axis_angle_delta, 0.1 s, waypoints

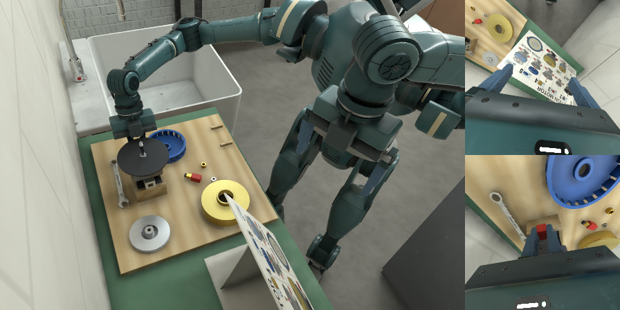R 520 -351 88, 14 30 -94, -90 43 0, 17. L 470 133 413, 0 0 -100, 0 100 0, 110. Base. Camera 865 233 839, -52 -40 -75, -66 74 6

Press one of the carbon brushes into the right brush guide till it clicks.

right position: 0.4 0.8 -0.1; rotation: 0.89 0.43 0.15 0.6; gripper: 0.0
left position: 0.1 0.1 0.0
base: -0.1 0.0 0.0
